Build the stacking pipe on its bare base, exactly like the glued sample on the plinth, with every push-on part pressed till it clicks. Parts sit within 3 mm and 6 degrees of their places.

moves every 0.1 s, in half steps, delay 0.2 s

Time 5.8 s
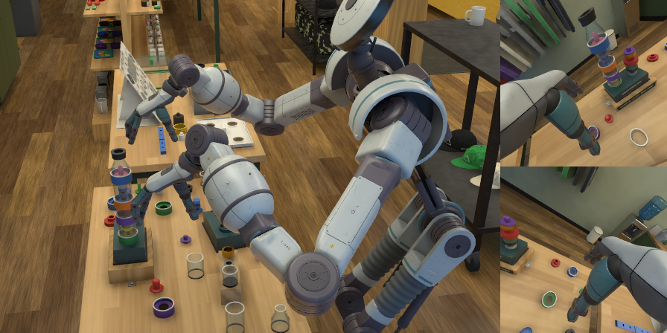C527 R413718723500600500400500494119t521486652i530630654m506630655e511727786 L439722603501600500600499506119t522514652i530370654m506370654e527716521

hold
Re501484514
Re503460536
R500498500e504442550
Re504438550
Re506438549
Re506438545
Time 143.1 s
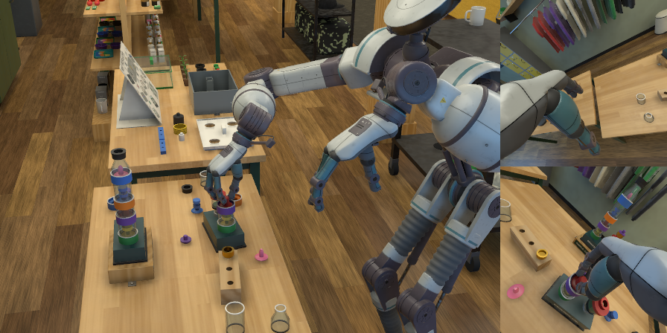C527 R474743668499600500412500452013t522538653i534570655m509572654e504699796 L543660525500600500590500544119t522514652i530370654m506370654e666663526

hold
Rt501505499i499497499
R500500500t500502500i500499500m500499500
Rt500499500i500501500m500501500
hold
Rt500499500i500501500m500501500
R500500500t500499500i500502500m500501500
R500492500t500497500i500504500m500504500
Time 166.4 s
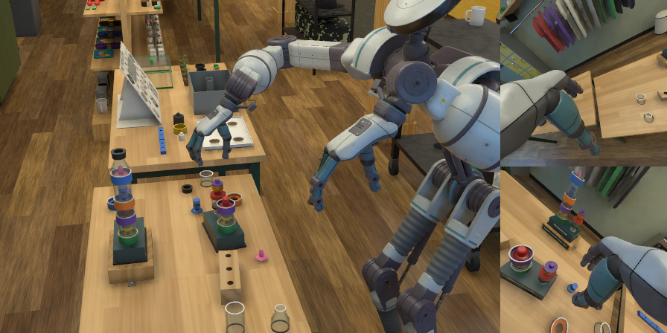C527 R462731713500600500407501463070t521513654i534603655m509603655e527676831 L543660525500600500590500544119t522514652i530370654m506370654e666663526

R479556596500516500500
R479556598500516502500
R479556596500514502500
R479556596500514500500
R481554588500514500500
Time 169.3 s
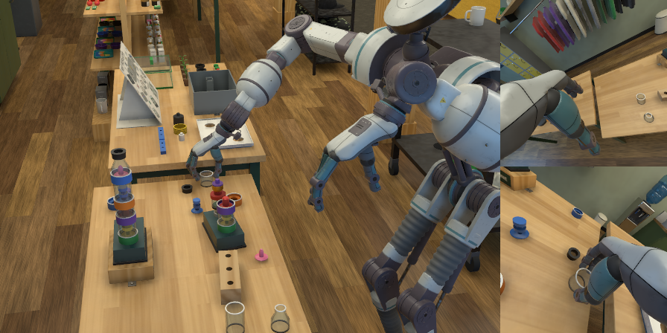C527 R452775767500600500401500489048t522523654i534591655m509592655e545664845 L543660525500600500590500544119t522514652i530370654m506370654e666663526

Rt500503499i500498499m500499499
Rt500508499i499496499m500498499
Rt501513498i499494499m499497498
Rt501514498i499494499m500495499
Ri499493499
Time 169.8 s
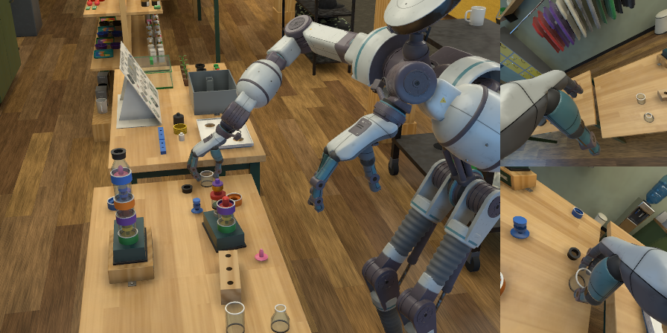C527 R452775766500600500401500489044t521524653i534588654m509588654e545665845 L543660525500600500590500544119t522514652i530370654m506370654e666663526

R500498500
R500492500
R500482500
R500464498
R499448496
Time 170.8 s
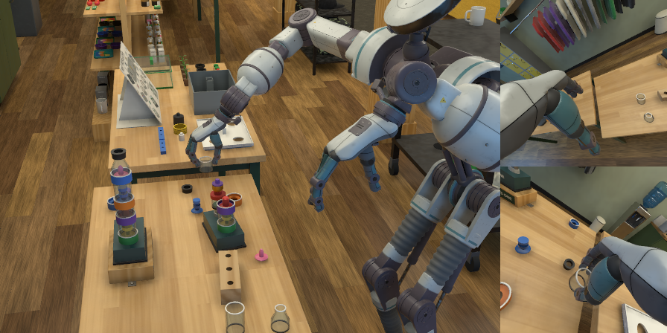C527 R452756763500600500401500488043t521525653i533588655m509588654e548658847 L543660525500600500590500544119t522514652i530370654m506370654e666663526

R500428417500490500500
R500444405500490498500
R499454400500488498500e445552466
R502464395500488500500e440550459
R503464389500488500500
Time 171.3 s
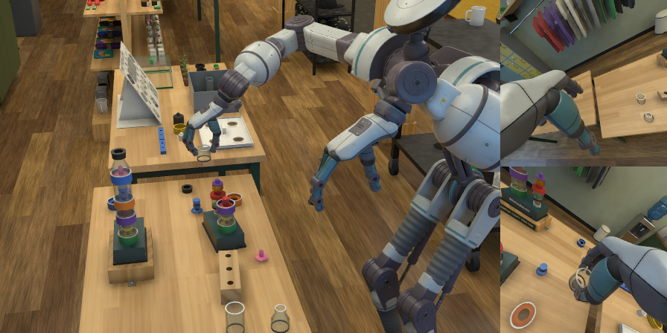C527 R453737742500600500402500481043t521525653i533588655m509588655e543663844 L544660525500600500590500544119t522514652i530370654m506370654e666663526

R507468390500488500500
R508470394500488500500
R512468395500488500500
R516468395500488500500e437536432
R522470396500488500500e439530430
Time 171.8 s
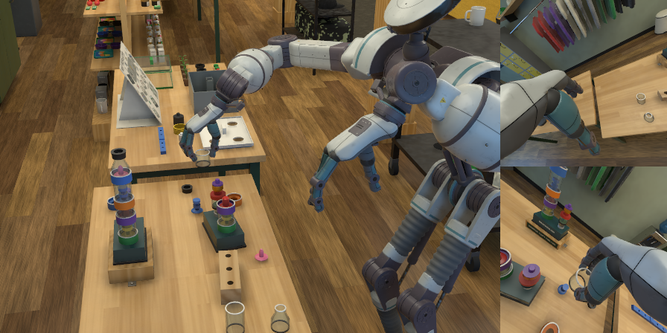C527 R454729714500600500405500470043t521525653i533588655m509588655e526677830 L543661525500600500590500544119t522514652i530370654m506370654e666663526

R528468397500488500500e442528427
R536468401500488500500e446526426
R543468406500488500500e450518426
R549476415498488500500
R554486426498490500500
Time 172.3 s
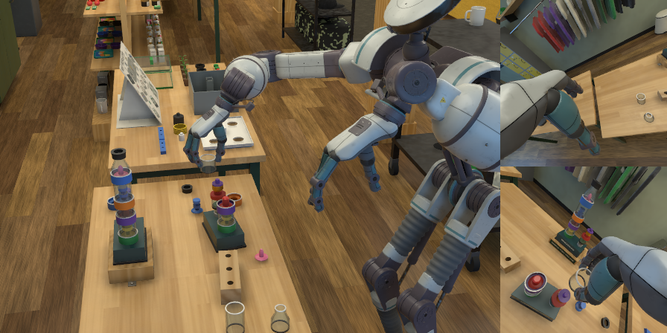C527 R461720687500600500409500460043t521525653i533588655m509588655e510686811 L543660524500600500590500544119t522514652i530370654m506370654e666663526

R547502441500492500500
R538520456500494500500
R525536472500496500500
R513542484t502512498i500493499m499494498
R505534493
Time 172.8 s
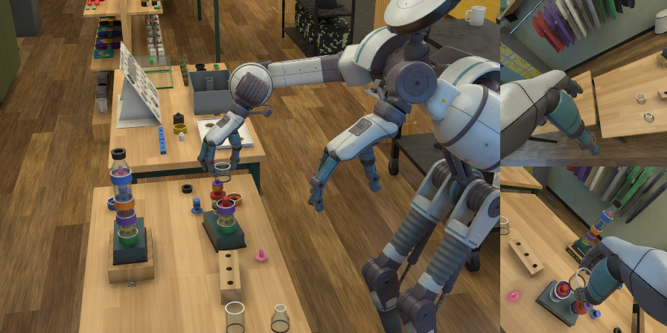C527 R473720670500600500412500453043t521525653i533588655m509588655e502691796 L544661524500600500590500544119t522514652i530370654m506370654e666663526

R502522498
hold
R500502502
hold
hold
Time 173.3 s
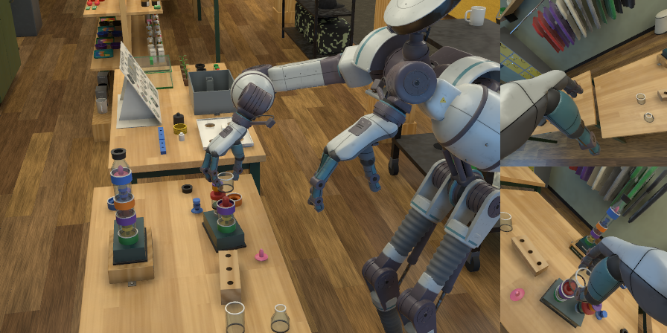C527 R474727669500600500412500452043t522525653i534588655m508588654e502695795 L543660525500600500590500544119t522514652i530370654m506370654e666663526

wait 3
R500510500498498500500
R500520500e505502507
R500530500498500498500e505504507
R500534500
R500536498498500500500
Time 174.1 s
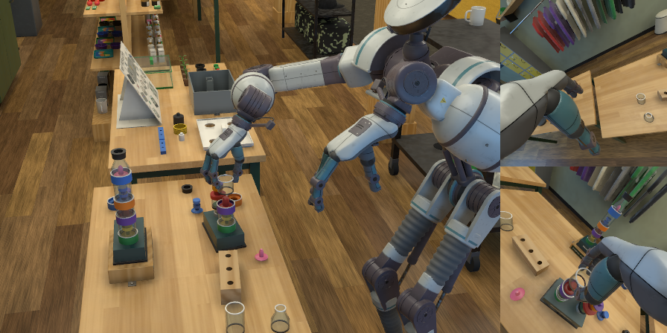C527 R474730669500600499412500452043t522525653i534588655m508588654e503695796 L544661525500600500590500544119t522514652i530370654m506370654e666663526

R500534498
R500526500
R502520500
R500514500
R500512500
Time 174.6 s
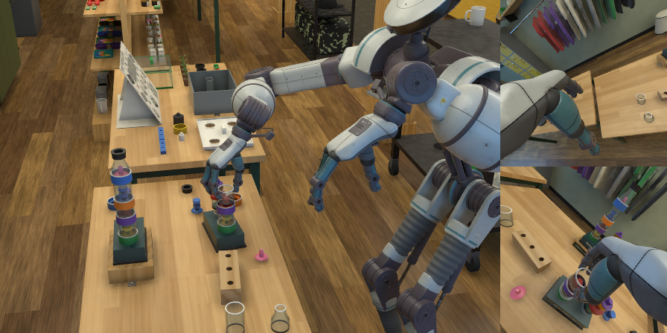C527 R474738669501600498412500452043t522525653i534588655m508588654e505698797 L543660525500600500590500544119t522514652i530370654m506370654e666663526

R500512500
R500512500
R500510500
hold
hold
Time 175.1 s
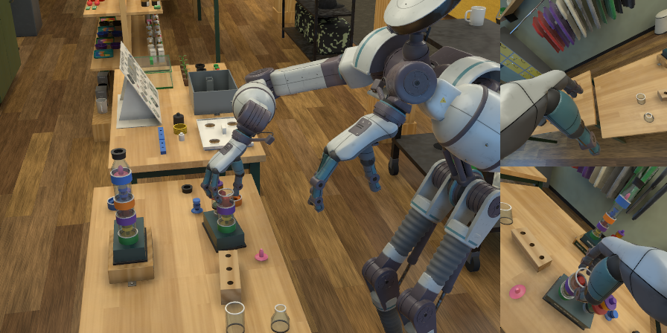C527 R474741669501600498412500452043t522525653i534588655m508588654e505700797 L543660525500600500590500544119t522514652i530370654m506370654e666663526

hold
Rt501520496i498489497m500492497
R500502500t503531492i498484496m500486495
R500504500t503533491i498483496
R500506500t503533491i498483496m500486496
R500512500
R500522500
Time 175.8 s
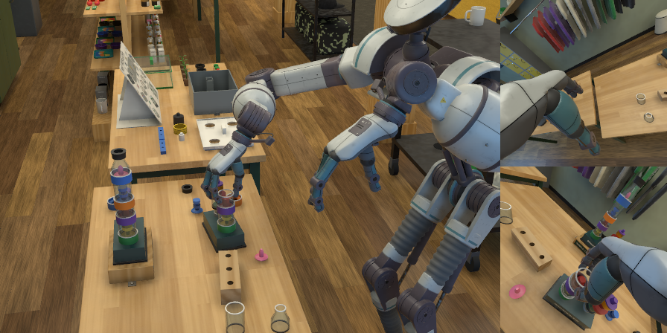C527 R474742669501600498412500452041t522526653i534588654m508587654e506700797 L543660525500600500590500544119t522514652i530370654m506370654e666663526

R500532500m500485495
R500540500
R500540500
hold
hold
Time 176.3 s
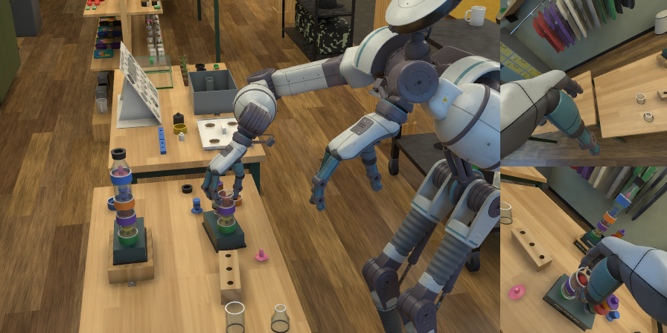C527 R474743669500600497412499452041t521526653i534587654m509587653e506701797 L544660525500600500590500544119t522514652i530370654m506370654e666663526

R502530500t501517497i499492499m500493499
R502522500t500501500i500500501m500500501
R500516500t500499500i500501500m500501500e500496500
R500508500
R500496500t500499500i500500499m500500499
Ri500501500m500501500
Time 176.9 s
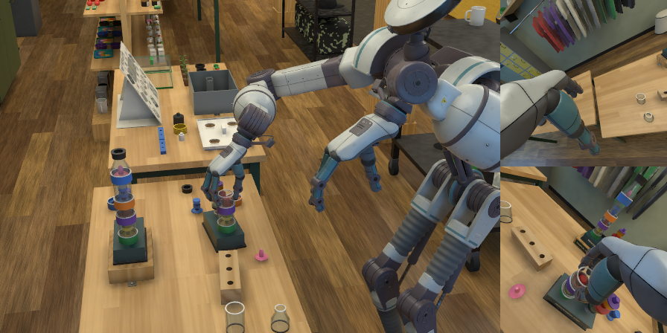C527 R474744669501600498412500452044t521524653i535589655m508589654e506701797 L544661525500600500590500544119t522514652i530370654m506370654e666663526

R502494500t500496500i500505500m500504500
R500492500t501492500i499510500m500510500
R500486500t501490500i499513500m501515500
R500480500t501490500i499512500m501513501
R500464500t500493500i500508500m500508501
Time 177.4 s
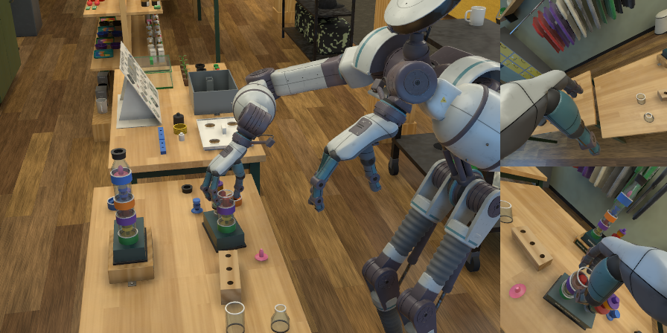C527 R475743669501600498412500452053t521520653i535594655m508593654e506700797 L544660525500600500590500544119t522514652i530370654m506370654e666663526

R499450504i500504500
R501444518m500501500
R503446539500498500500
R505458566500496500500
R505472590500496500500e545446589
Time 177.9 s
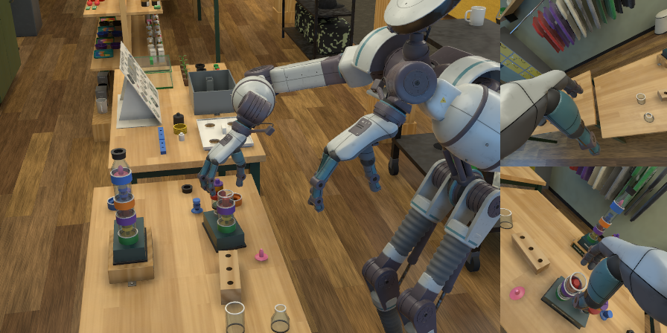C527 R474732670501600498412500452076t521510653i534606655m509606655e505696798 L543660524500600500590500544119t522514652i530370654m506370654e666663526

R506488607502494498500
R505498612502494498500
R505510612500494500500
R507518611500496500500
R506534607500496500500
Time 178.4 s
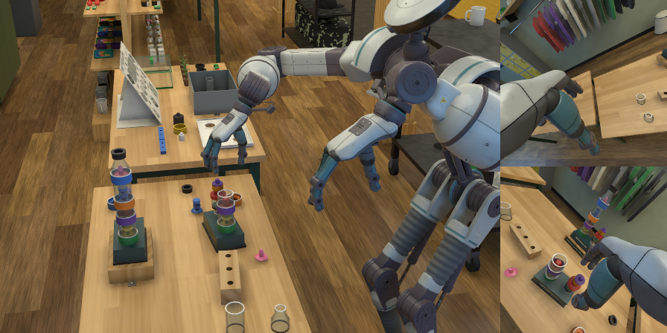C527 R476726694500600499415500448077t521509653i534606655m509607654e518683821 L544660525500600500590500544119t522514652i530370654m506370654e666663526

R506550596500496498500
R504572582502496498500
R502586567502496500500
R501598551
R501602539
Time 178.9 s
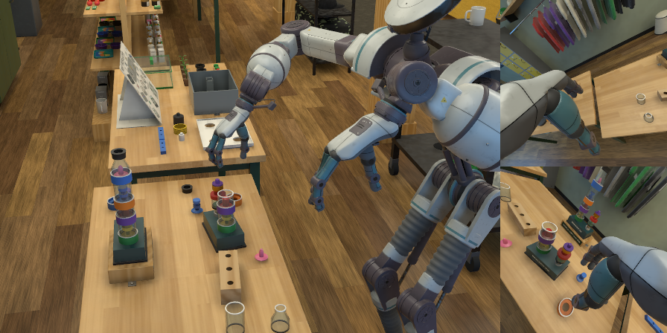C527 R477737721500600500417500444077t521509653i534607655m509607654e540666842 L544660525500600500590500544119t522514652i530370654m506370654e666663526

R502598525
R502588514500498500500
R501572506
R500554502
R502536500
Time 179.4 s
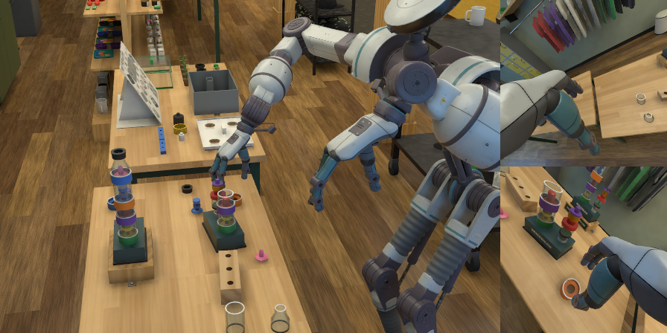C527 R478762730500600500418500443077t521509653i534607655m509607654e542667843 L544660525500600500590500544119t522514652i530370654m506370654e666663526

R502522502
R500510500
hold
hold
R500500500
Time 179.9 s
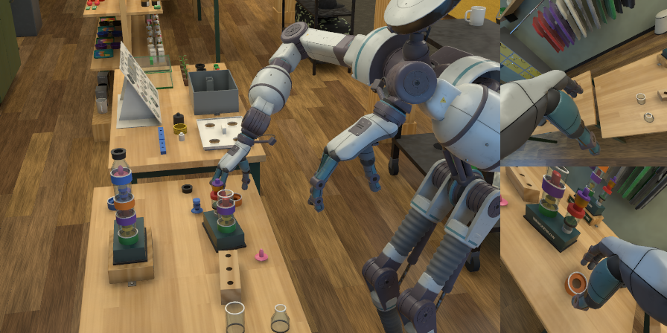C527 R478771730500600500418500443077t521509653i534607655m509607654e541671842 L544660525500600500590500544119t522514652i530370654m506370654e666663526

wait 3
R502504500t500505500i500496500m500496500
R502508502t500506500i500495500m500495500
R504516503t500506500i500495500m500495500
R502520500t500505500i500495500m500495500
R502524500t500504500i500495500m500495500
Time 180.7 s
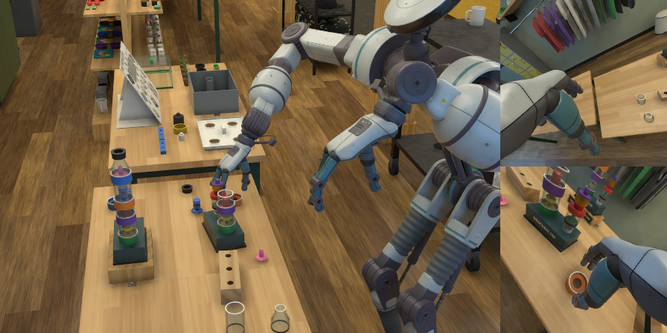C527 R478772731500600500418500443070t521513653i534603655m509604654e541671842 L544660525500600500590500544119t522514652i530370654m506370654e666663526

R502524500t500504500i500495500m500495500
R500520502t500504500i500495500m500495500
R500514502i500495500m500495500
Rt500503500i500495500m500495500
Rt500499500i499500500m500495500
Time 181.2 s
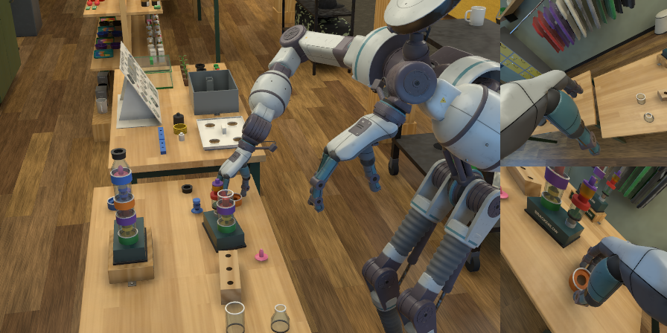C527 R479777731500600500418500442058t521519653i534597655m509597655e540674841 L543660525500600500590500544119t522514652i530370654m506370654e666663526

Ri500499500m500499500
Rt500505500i500498500m500499500
Rt501511499i500495499m500497499
Rt501513498i499494499m500496498
Rm500495498
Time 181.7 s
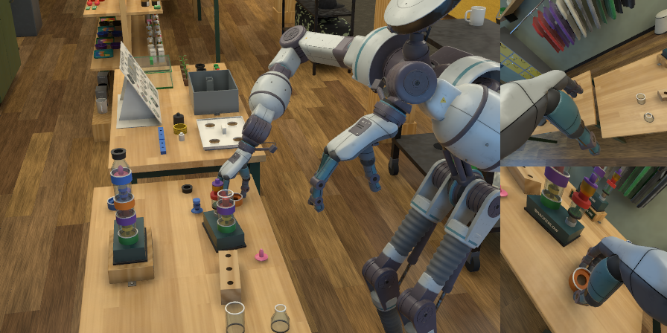C527 R479778731500600500418500443053t521520653i534593655m509592655e540674841 L544660525500600500590500544119t522514652i530370654m506370654e666663526

R500494500t500512498i499493499m500494498
R500484500t500512499m500494499
R498466500i500493499
R498450500
R498430498
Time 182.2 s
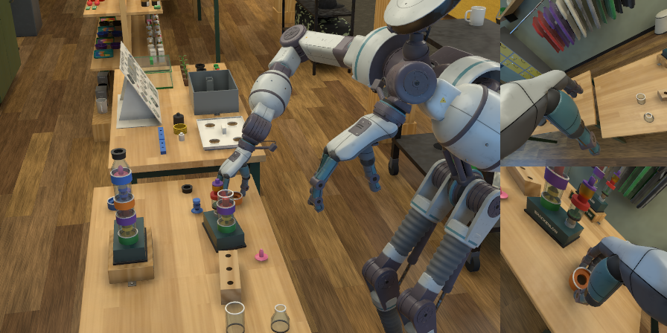C527 R479776731500600500418500443051t521521653i533593654m509592654e540673841 L543660525500600500590500544119t522514652i530370654m506370654e666663526

R499416494
R495404493
R492398488
R487394481500502500500
R484400473
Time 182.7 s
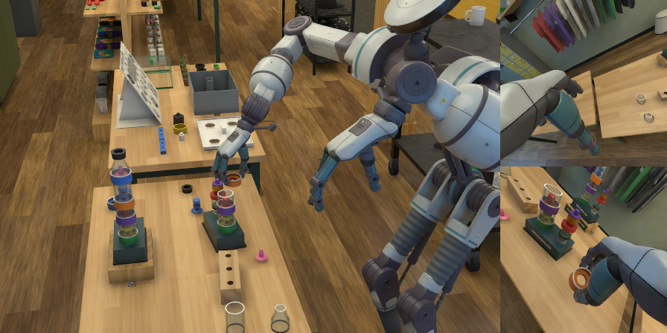C527 R478755730500600500418500443051t521521653i534593654m509592654e543665844 L544660525500600500590500544119t522514652i530370654m506370654e666663526

R480414464500502498500
R474430453500502498500
R466450437500504500500e442542461
R462464424500504500500e426550445
R462464406500504500500e412566424
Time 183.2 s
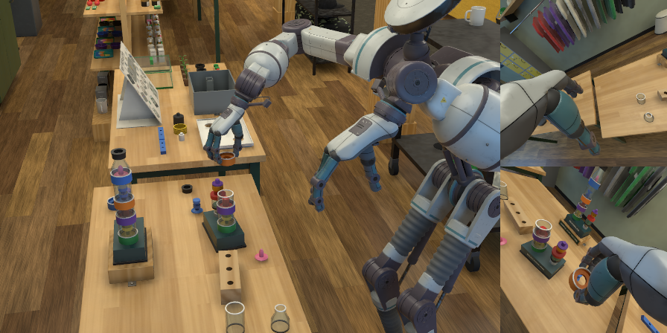C527 R473732720500600500417500444051t521521653i534593654m509592654e540666842 L544660525500600500590500544119t522514652i530370654m506370654e666663526

R471464396500504500500e411566416
R488470396500506502500e418556411
R502466397500506502500e422546409
R515466401500504502500e431538409
R525470405500504502500e437532408
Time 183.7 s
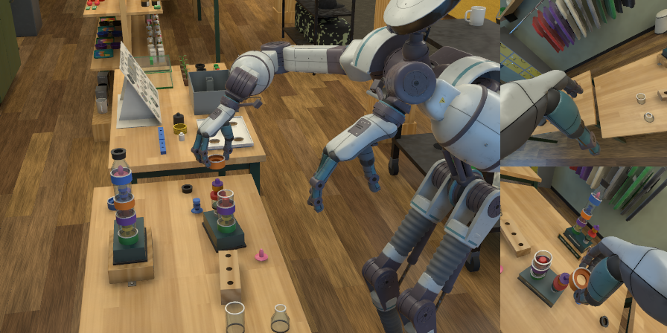C527 R466724695501600500415500448051t521521653i534593654m509592654e519681823 L543661524500600500590500544119t522514652i530370654m506370654e666663526

R529478416502504500500t502512498e446526413
R527488428502504500500e457522423
R522502443
R517516460
R510518479
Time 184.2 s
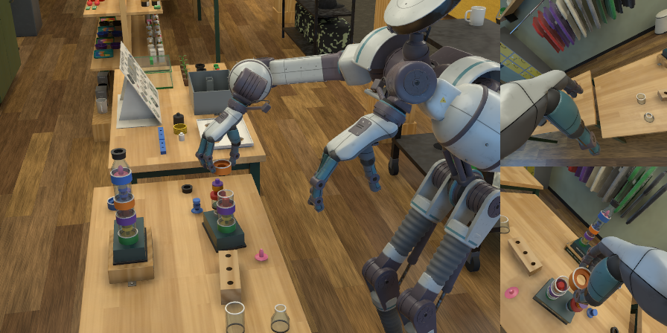C527 R472718673500600500413500451051t522521653i534593654m509592654e503689800 L543660524500600500590500544119t522514652i530370654m506370654e666663526

R503514492
R502508500
hold
R500500500
hold
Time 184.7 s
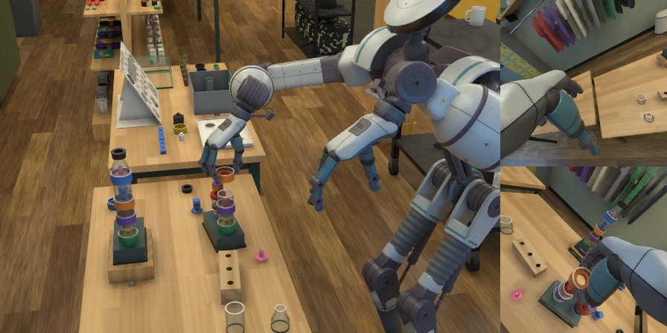C527 R474721669500600500413500451051t522521653i534593654m509592654e501692794 L543660525500600500590500544119t522514652i530370654m506370654e666663526

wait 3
R500510500498502500500
R500520500
R500532500
R500536502
R502536500
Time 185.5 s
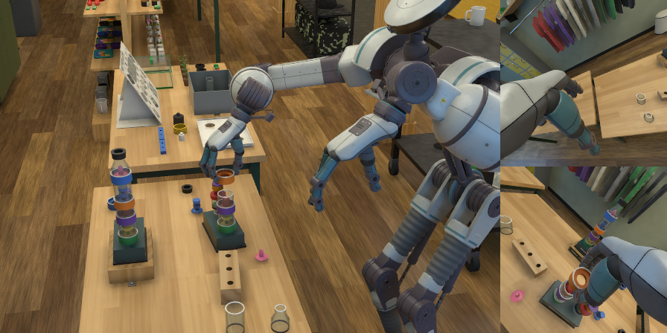C527 R474723669500600499412500452051t522521653i534593654m509592654e502693795 L544660525500600500590500544119t522514652i530370654m506370654e666663526

R500532500
R500526500
R500518500e502500502
R500514500
R500514500
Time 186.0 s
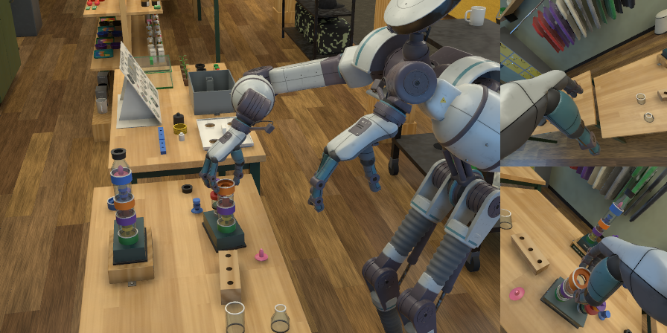C527 R474732669501600500412500452051t522521653i534593654m509592654e504697796 L543660525500600500590500544119t522514652i530370654m506370654e666663526

R500514500
R500512500
R500508500
hold
hold
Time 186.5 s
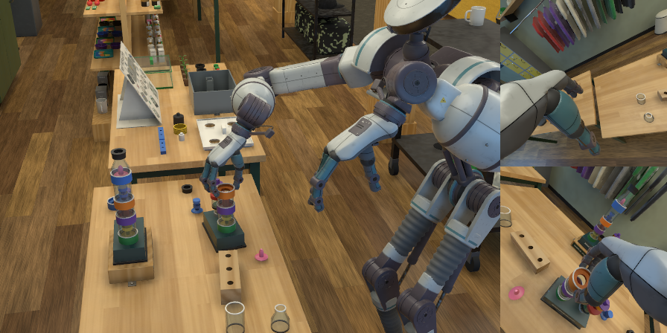C527 R474735669500600500412500452051t522521653i534593654m509592654e504698796 L543660525500600500590500544119t522514652i530370654m506370654e666663526

hold
R500500500t501521497i499489499m499491498
R500502500t502532493i498484497m499486496
R500504500t502533492i498483497m499485496
R500506500t502534491i498481496m500484495
R500514500
R500522500
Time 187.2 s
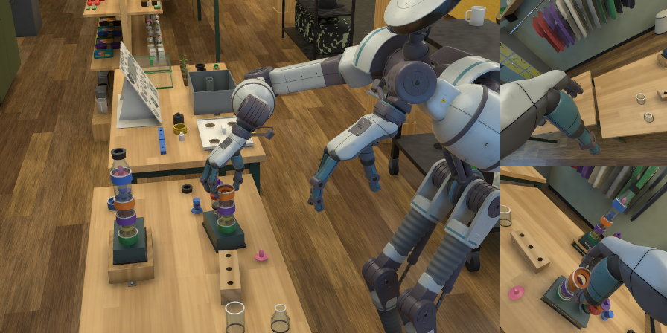C527 R474736669500600499412500452049t521522653i534592655m509591654e504698796 L544660525500600500590500544119t522514652i530370654m506370654e666663526

R500532500
R500540500
hold
hold
R500530498
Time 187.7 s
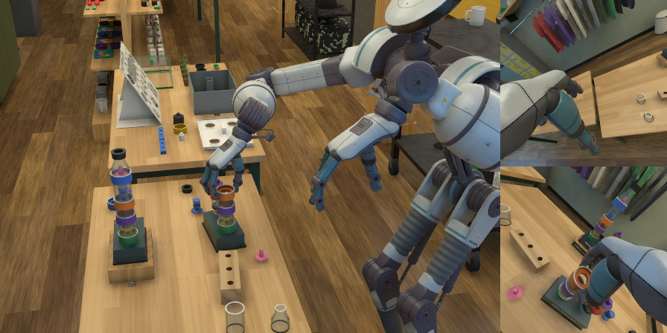C527 R474738669499600499412499452048t519523652i534591654m509590653e505699797 L544660525500600500590500544119t522514652i530370654m506370654e666663526

hold
Rt504526495i498487498m500489498
R500524500t501509499i499496499m500496499
R500518500t501500500i500501500m500500501
R500514498t500499500m500501500
R500508498i500501500
R500498500t501500500m500500499
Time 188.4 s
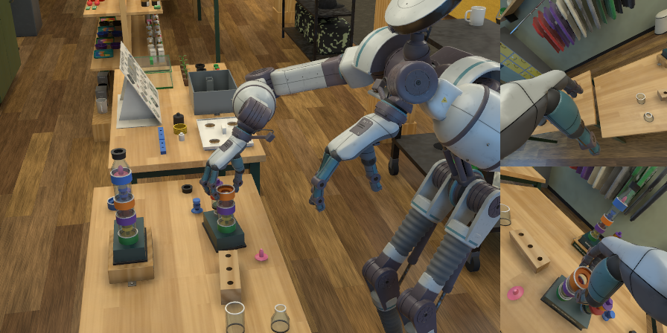C527 R474738669500600499412499452050t519521652i534592654m509590653e505699797 L544660525500600500590500544119t522514652i530370654m506370654e666663526

Rt501499500i500503500m500502500
R502494500t501495500i500507500m500507500
R500492500t502493500i500509500m500511500
R500488500t502495501i500506501m500508501
R500482500t501499501
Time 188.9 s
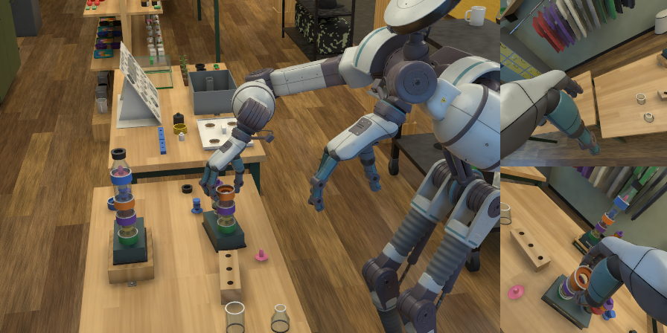C527 R474739669500600499412500452057t520518653i534596654m509594653e505699796 L544660525500600500590500544119t522514652i530370654m506370654e666663526

R500466500m500500501
R497452506t500501500e492474501
R489450518500502498500i500500499e496468511
R480458533500506498500e504470525
R468476553500508500500
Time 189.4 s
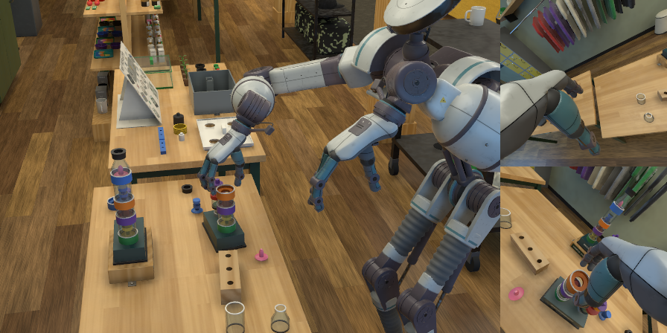C527 R474731670500600499412500452068t521514654i534602655m509602655e504696796 L543660525500600500590500544119t522514652i530370654m506370654e666663526

R457492572500510500500
R449508584500514500500
R443520592500514500500
R443532592500514500500e542474564
R446540588500514500500e541476558
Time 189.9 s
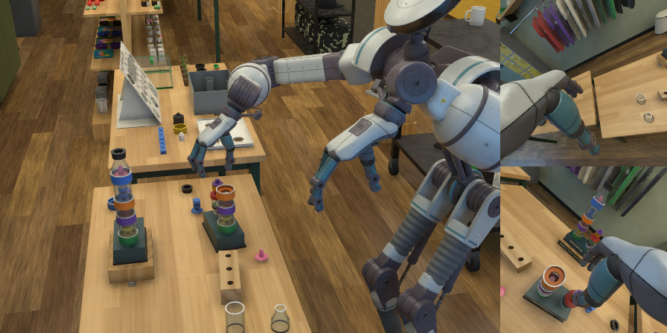C527 R465726685501600499408500460068t521514653i534602654m509602655e509690808 L543660525500600500590500544119t522514652i530370654m506370654e666663526

R451552581502514502500e537486545
R457568572502512502500e534494538
R463584561500510500500e528502527
R471590548500508500500e521510518
R480588533e515516509
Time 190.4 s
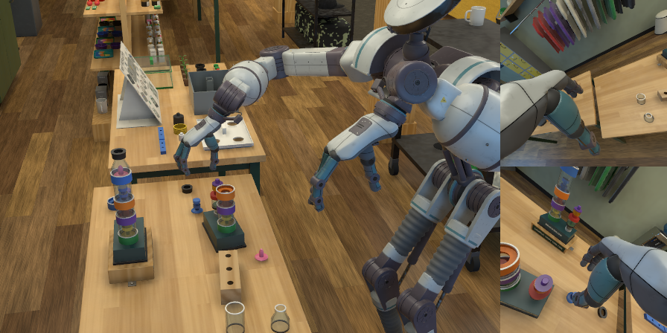C527 R451738707500600500404500471068t521514653i534602654m509602655e519685822 L544660525500600500590500544119t522514652i530370654m506370654e666663526

R491584519e508520501
R495566507500502502500
R497552504
R500536502
R502522502
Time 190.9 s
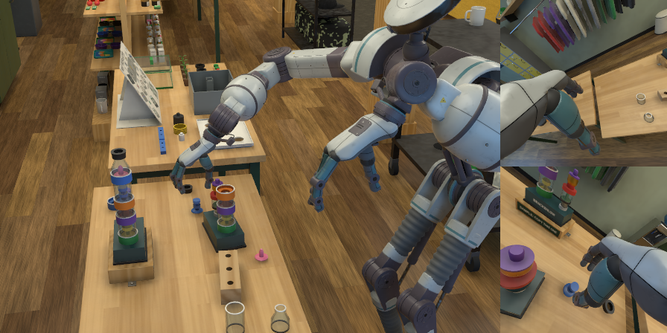C527 R446760715501600500403500475068t521514653i534602654m509602655e523689824 L543661525500600500590500544119t522514652i530370654m506370654e666663526

R500508500
hold
hold
hold
hold
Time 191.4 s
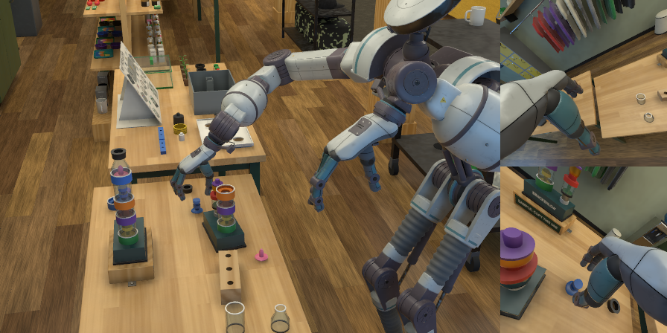C527 R446765715500600500403500475068t521514653i534602654m509602655e523691824 L543660525500600500590500544119t522514652i530370654m506370654e666663526

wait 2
R504504501t500503500i500496500m500496500
R506508503t500505500i500495500m500495500
R505514505i500495500m500495500
R506518503t500504500i500495500m500495500
R504522503t500504500i500495500m500495500
R500520500t500504500i500495500m500495500
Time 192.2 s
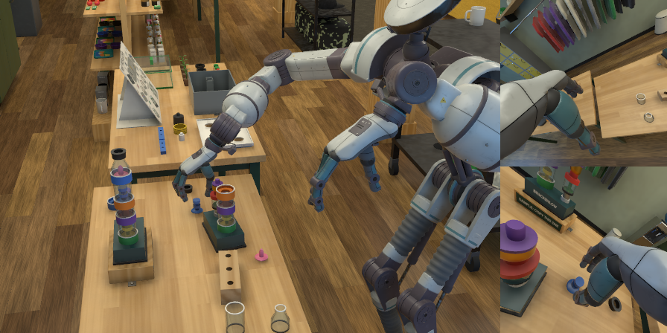C527 R447767716500600500403500475058t521518653i534597654m509597655e523691824 L544660525500600500590500544119t522514652i530370654m506370654e666663526

R500516500t500504500i500496500m500495500
R500512500t500504500i500496500m500495500
R500506500t500504500i500496500m500495500
Rt500504500i500496500m500495500
Rt500505500i500496500m500495500
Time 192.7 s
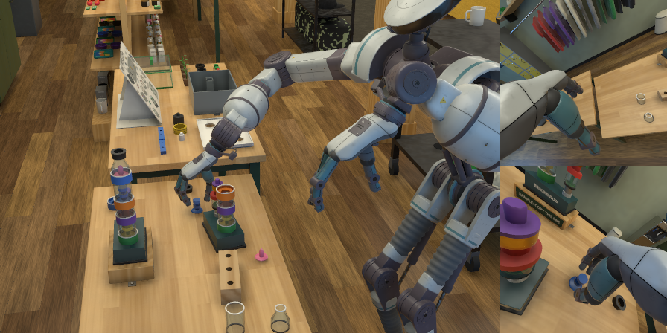C527 R447772716500600500403500475045t521524653i534590654m509589655e524693824 L543660525500600500590500544119t522514652i530370654m506370654e666663526

Rt500505500i500496500m500495500
Rt500505500i500496500m500495500
Rt500505500i500496500m500495500
Rt500505500i500496500m500495500
Rt500505500i500496500m500495500
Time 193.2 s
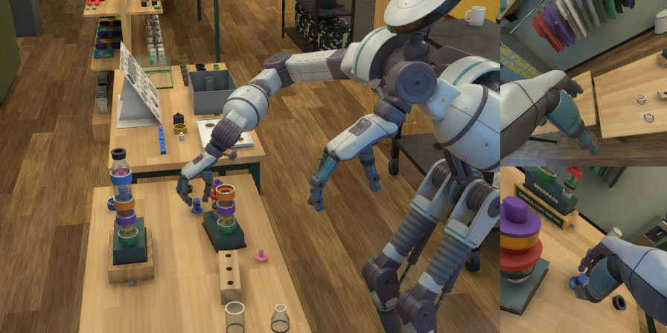C527 R447772716500600500403500475032t522531653i534584654m509581655e524693824 L543660525500600500590500544119t522514652i530370654m506370654e666663526

Rt500505500i500496500m500495500
Rt500505500i500496500m500495500
Rt499502500i500496501m500498500
Rt499500499i500496500m500500499
Ri500495500m500500499
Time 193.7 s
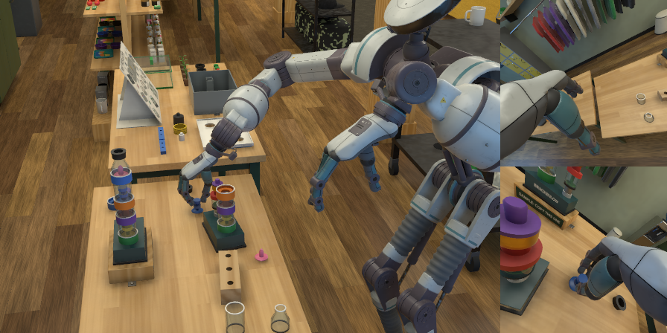C527 R447772716500600500403500475020t522536654i534578654m509575655e524693824 L544660525500600500590500544119t522514652i530370654m506370654e666663526

Rt500504499i499498499m500498499
Rt501508499i499498499m500496499
Rt501509499
Rt501507499
R500492500i500497499
